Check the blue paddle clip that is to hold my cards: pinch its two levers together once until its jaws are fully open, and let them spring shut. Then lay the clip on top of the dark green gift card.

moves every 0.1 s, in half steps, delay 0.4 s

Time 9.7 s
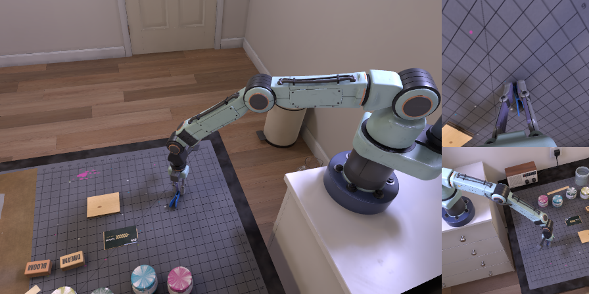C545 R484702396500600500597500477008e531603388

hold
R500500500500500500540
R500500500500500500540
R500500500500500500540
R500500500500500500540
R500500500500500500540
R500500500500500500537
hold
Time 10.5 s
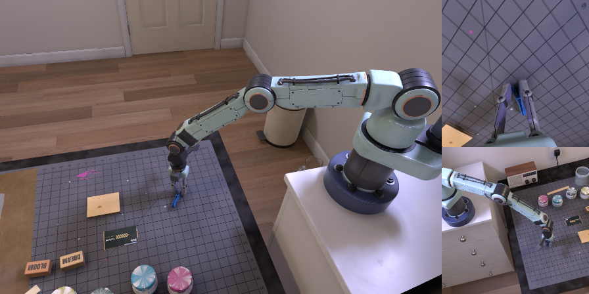C545 R484702396500600500597500477023e531602388

hold
hold
hold
hold
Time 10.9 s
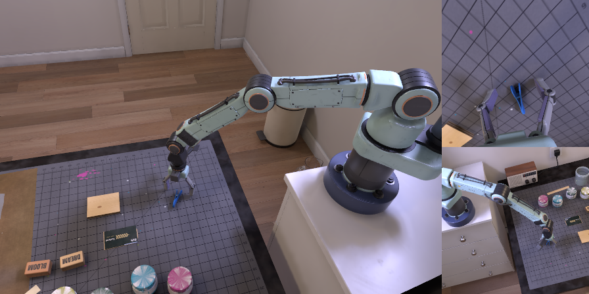C545 R484702396500600500597500477083e531603388

hold
R501478496500518508500
R499458494500538518500
R498450489497562530500
R499462485494578538500
R501480484487590542500e512454548
R500490482480592545500e516480550
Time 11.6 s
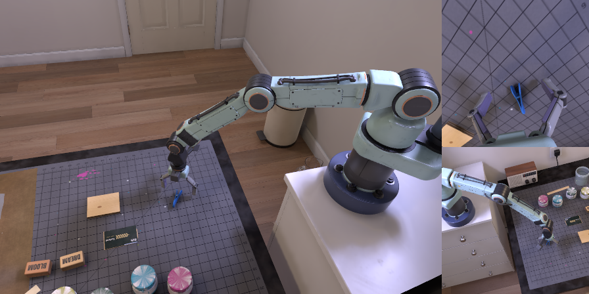C545 R485700396498600500596502472084e530597389

R500500484474590543500e517504553
R500508484472584543500e517522545
R499516485469576540500
R499522487469566538500
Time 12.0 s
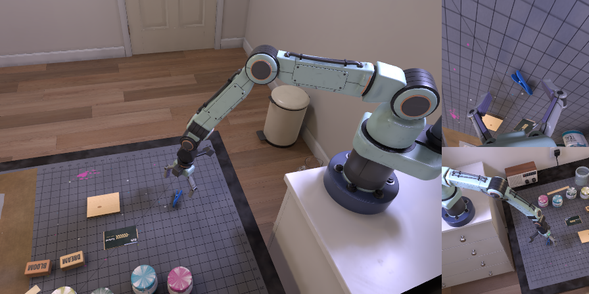C545 R485694393475597502569519430084e531586396

R498528489470556534500
R500534492473546529500
R499538494479532520500
R501536496487518512500
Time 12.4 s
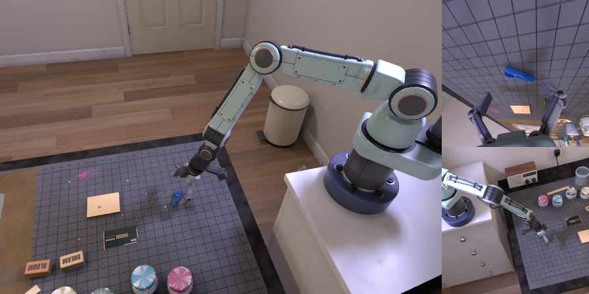C545 R484695391455589504526518405084e533589402

R500524498495508505500
R500512500
hold
hold
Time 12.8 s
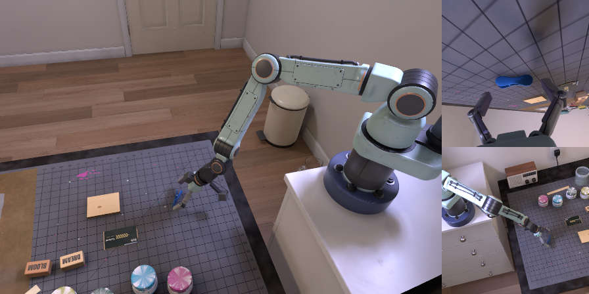C545 R484702389440580506493502400084e537601406

hold
R500500500500500500476
hold
hold
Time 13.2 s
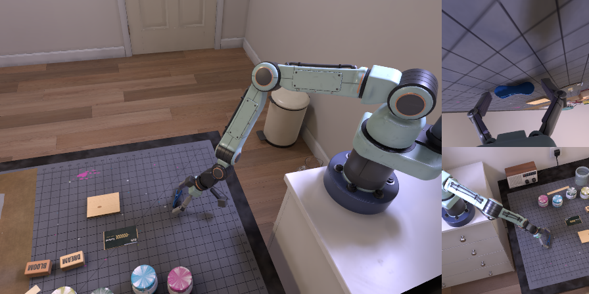C545 R484704389439579506490500400084e537603406

hold
hold
R500500502500500500494
R495488497506492501500
R488466489516480501500e490470492
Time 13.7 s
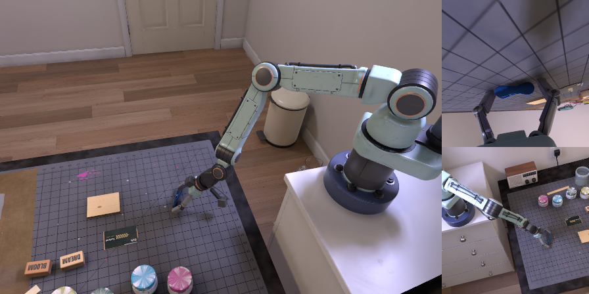C545 R484704389439579506490500400064e537603406

R476450476533458501500e477452473
R468452468553436501500e469450446
R461464463567418500500e464458420
R460474460575412502500e467470409
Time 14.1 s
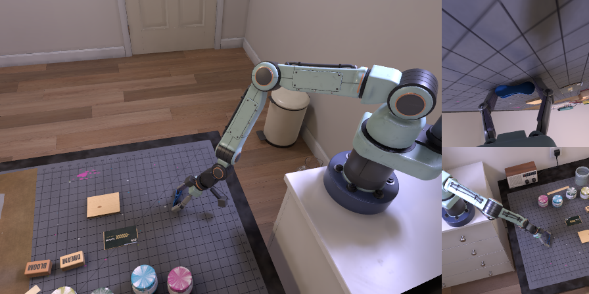C545 R484703389438579506493502400064e536601405

R460480460577412503500e473480406
R460486460579412503500e480490405
R459490462582414501500
R459494462582414501500
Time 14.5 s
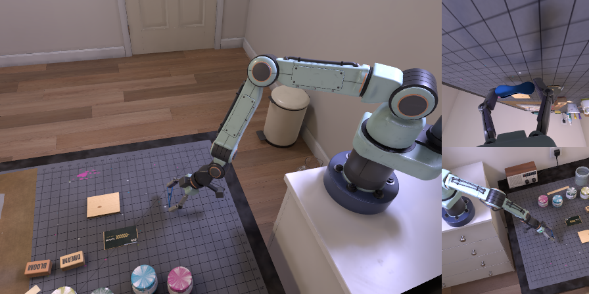C545 R478695383436576506531533411064e531593393

R461498463584416502500
R461500461584416502500
R461502461585418502500
R461504461585420502500e516540426
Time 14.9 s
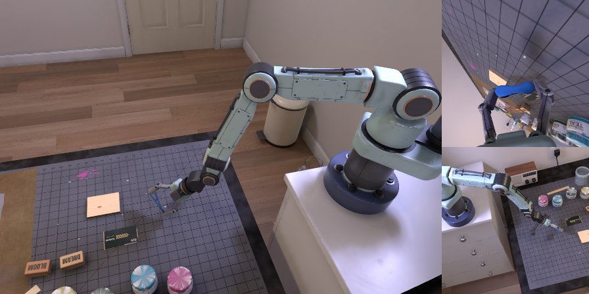C545 R471693376431572506566566465063e528593376

R461508463587422503500
R461512463585424502500
R463516465582428501500
R466520466575436502500
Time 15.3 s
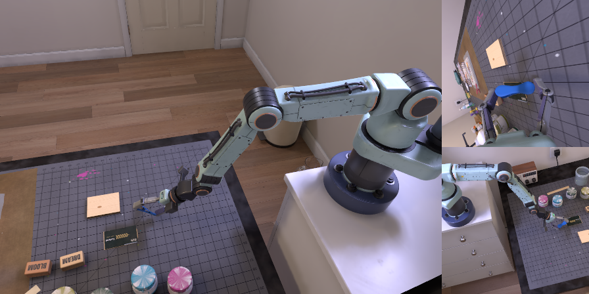C545 R464693369427568506565566537063e530598360

R471526471565446502500
R475530476555456502500
R480534481541468501500
R487534487524482501500
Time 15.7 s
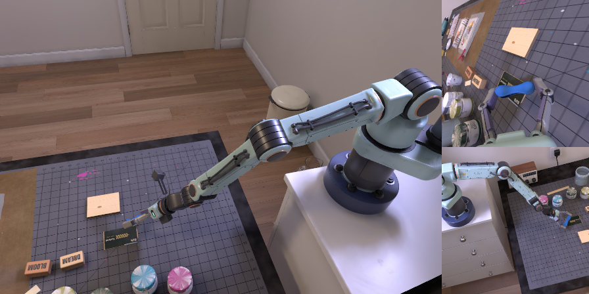C545 R458695364424565506538538584063e533606353

R493528494
R498516498502498500500
hold
R500500500
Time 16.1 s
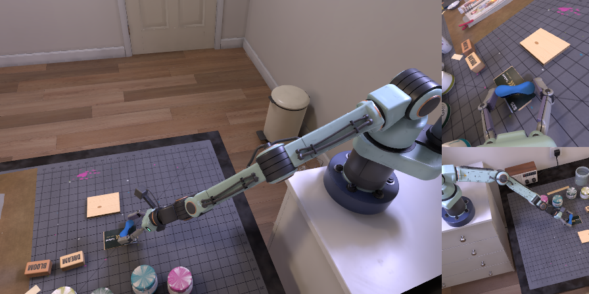C545 R453700358422562506509502600063e539622354

hold
hold
R500500500500500500521
hold
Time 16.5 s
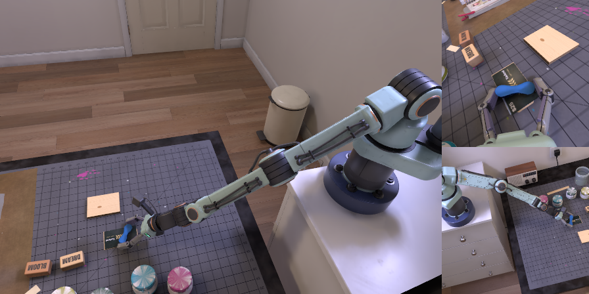C545 R452703358421562506507500600063e541626356

hold
hold
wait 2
R504488501
R511466498
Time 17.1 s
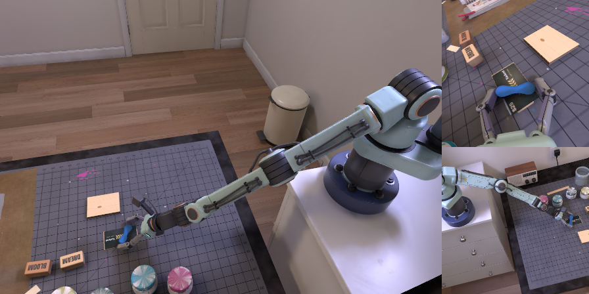C545 R452703358421561506507500600081e541626356

R523444497
R538432496e484394425
R552432497e492396433
R556440496
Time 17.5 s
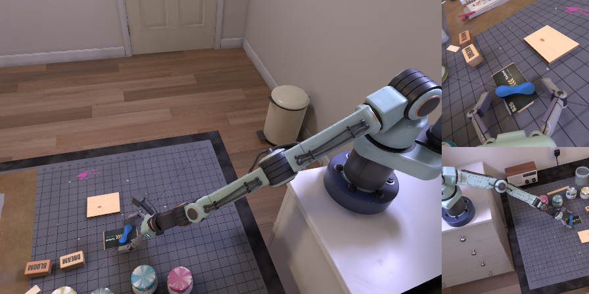C545 R452703358421561506507500600085e541625356

R550452497
R531472499
R514488501
hold
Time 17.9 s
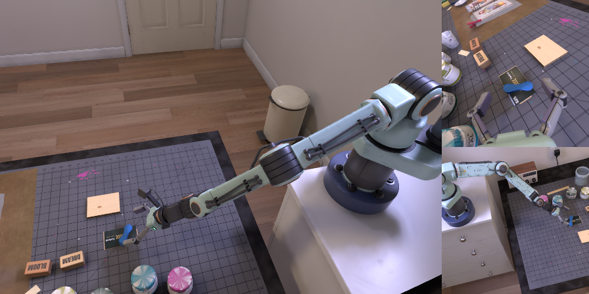C545 R459691357421561505507500600085e538604340

hold
hold
hold
hold
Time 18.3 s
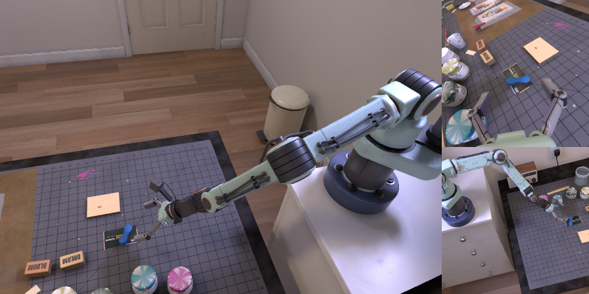C545 R465686357421561505507500600085e538599337

hold
hold
hold
hold
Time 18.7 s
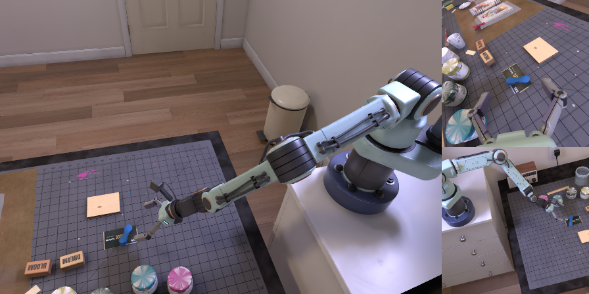C545 R465686357421561506507500600085e538599337

hold
hold
hold
hold
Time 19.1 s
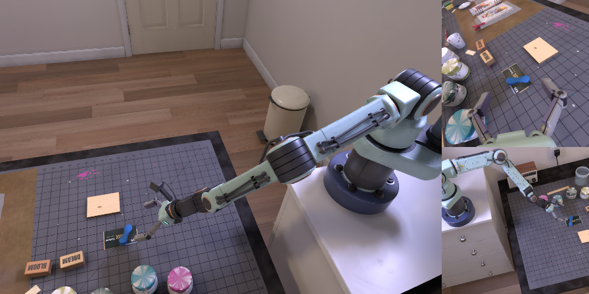C545 R465686357421561506507500600085e538599337

done
